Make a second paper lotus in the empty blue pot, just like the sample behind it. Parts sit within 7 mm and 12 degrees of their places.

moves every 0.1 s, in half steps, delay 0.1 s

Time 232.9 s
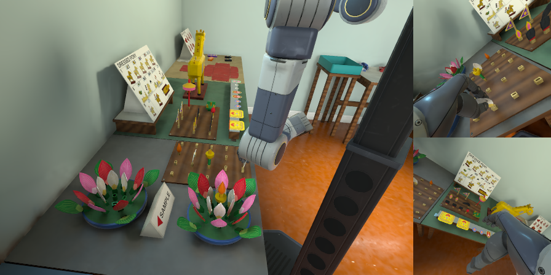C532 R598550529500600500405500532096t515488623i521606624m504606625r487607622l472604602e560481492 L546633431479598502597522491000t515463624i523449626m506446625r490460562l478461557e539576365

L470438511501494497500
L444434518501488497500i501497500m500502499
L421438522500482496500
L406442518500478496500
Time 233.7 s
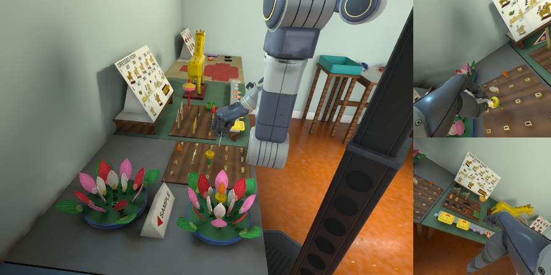C532 R598550529500600500405500532096t515488623i521606624m504606625r487607622l472604602e560481492 L511608437486599498597514520000t514463624i523450626m506446625r490460562l478461557e542576366

L389484475503464496500
L389490466503462496500
L391490456503460496500
L395490447503458496500
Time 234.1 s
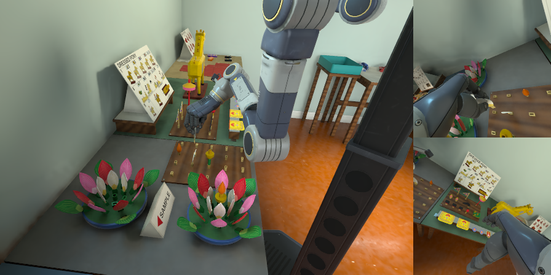C532 R598550529500600500405500532096t515488623i521606624m504606625r487607622l472604602e560481492 L490605431490599496589511544000t514463624i523450626m506446625r490460562l478461557e541576373

L400490440503456496500
L406490434504452498500
L411490427504450498500
L417490420505448497500
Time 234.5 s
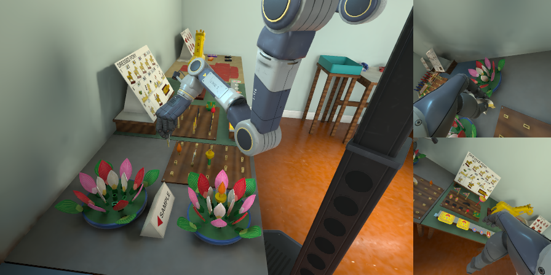C532 R597550529500600500405500532096t515488623i521606624m504606625r487607622l472604602e560481492 L465603416496600496565506575000t514463624i523450626m506446625r490460562l478461557e536575381

L422490412505444497500
L428494407504440498500
L437502402504438498500
L446514402504436500500
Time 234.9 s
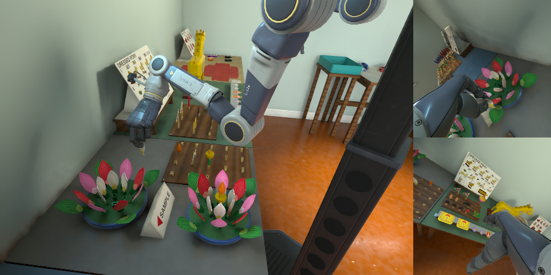C532 R597550529500600500405500532096t515488623i521606624m504606625r487607622l472604602e560481492 L451602399499600498531502595000t514463624i523450626m506446625r490460562l478461557e525571389

L454530405505434502500
L465548412505438502500
L475564423504446500500
L483566443503458501500
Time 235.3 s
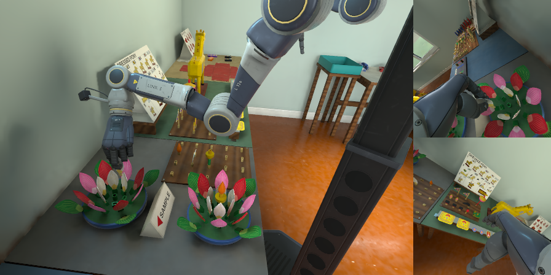C532 R597550528500600500405500532096t515488623i521606624m504606625r487607622l472604602e560481492 L441613377500600503479497598000t514463624i523450626m506446625r490460562l478461557e513567391

L490560469501476502500
L498546488501490502500
L503526496
L502510499
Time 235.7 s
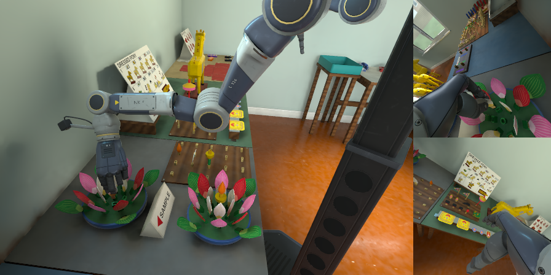C532 R597550528500600500405500532096t515488623i521606624m504606625r487607622l472604602e560481492 L439623373499600503467496595000t514463624i523450626m506446625r490460562l478461557e509565390

L502502499
hold
hold
L503502501500494500500
L503504501500486500500
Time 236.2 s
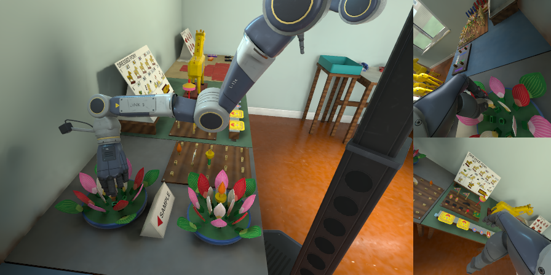C532 R597550528500600500405500532096t515488623i521606624m504606625r487607622l472604602e560481492 L439624373499600503466496594000t514463624i523450626m506446625r490460562l478461557e509565390

L502504499502482499500
L502506499502482499500
L502506499502482499500
L502504499502484499500
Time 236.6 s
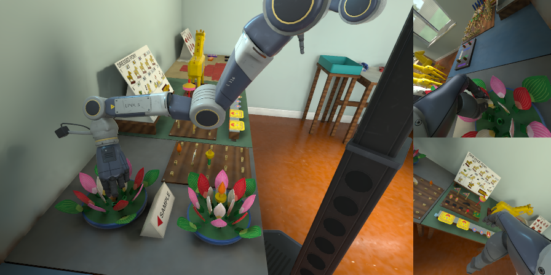C532 R597550529500600500405500532096t515488623i521606624m504606625r487607622l472604602e560481492 L439625373499600504455496589000t514463624i523450626m506446625r490460562l478461557e505562391

L502506499
L501508502
L501508502
L501510502
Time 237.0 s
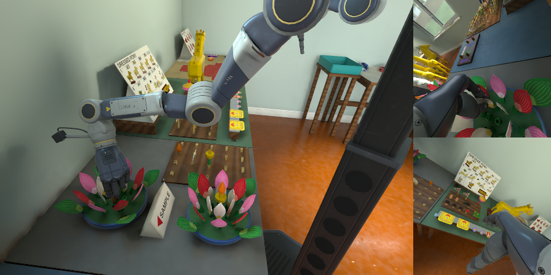C532 R597550528500600500405500532096t515488623i521606624m504606625r487607622l472604602e560481492 L439627373499600504450496587000t514463624i523450626m506446625r490460562l478461557e503561391

L501512502
L501512502
L500512500
L502510499
